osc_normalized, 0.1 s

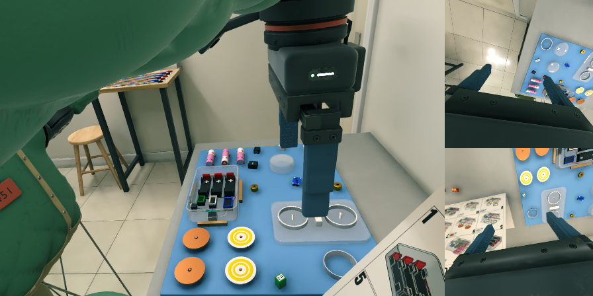R 690 -211 245, 0 0 -100, 0 100 0, 110. L 764 334 259, 0 0 -100, 0 -100 0, 110. Base. Camera 635 -451 402, -8 87 -48, 99 3 -11

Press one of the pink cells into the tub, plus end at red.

[-0.007, 0.011, 0.007, 0.000, 0.000, 0.000, -1.00, -0.007, 0.011, 0.002, 0.000, 0.000, 0.000, -1.00, -0.046, 0.113, -0.002]
